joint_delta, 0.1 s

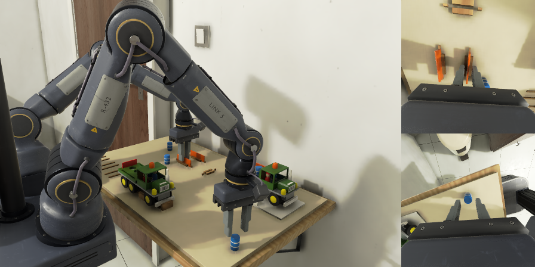R joints 25 15 -10 111 -20 44 -97, 344 -426 72, 0 0 -100, -97 26 0, 36. L joints -15 58 5 70 -26 61 -57, 567 40 42, 0 0 -100, -100 0 0, 18. Torso joints 433. Base. Camera -162 -840 531, 64 69 -33, 74 -67 2

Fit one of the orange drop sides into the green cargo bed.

L501503498506497488503482 B500500500
